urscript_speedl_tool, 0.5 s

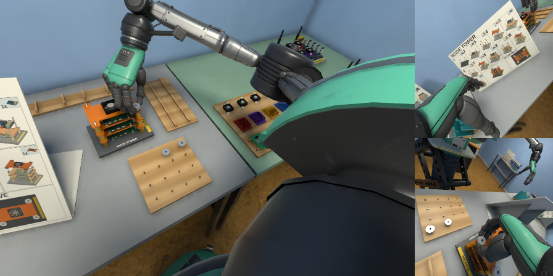R -152 362 387, 0 100 -1, -38 -1 -92, 17, tips 15 31 124, 24 64 125, 6 62 125, -10 40 66, -22 39 59. L -494 270 -116, 0 100 0, 29 0 -96, 96, tips 15 12 123, 21 -106 124, 4 -106 125, -13 -107 122, -28 -104 102. Base. Head -46 46. Camera 483, 7 78 62, 100 -10 0

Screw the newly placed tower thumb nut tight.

speedl(in_tool([0.001, -0.001, 0.001, 0.01, -0.05, 1.94]), a=5) # right
rq_move(254) # right
set_thumb([0.002, 0.009, -0.003]) # right
set_index([-0.002, -0.008, -0.004]) # right
set_middle([0.000, -0.006, -0.002]) # right
set_ring([0.000, 0.000, -0.008]) # right
set_little([0.002, 0.000, -0.006]) # right
speedl(in_tool([0.000, 0.000, 0.000, 0.00, 0.00, 0.00]), a=5) # left
rq_move(0) # left
set_thumb([0.000, 0.000, 0.000]) # left
set_index([0.000, 0.000, 0.000]) # left
set_middle([0.000, 0.000, 0.000]) # left
set_ring([0.000, 0.000, 0.000]) # left
set_little([0.000, 0.000, 0.000]) # left
set_base([0.000, 0.000, 0.000])
set_head([0.00, 0.00])
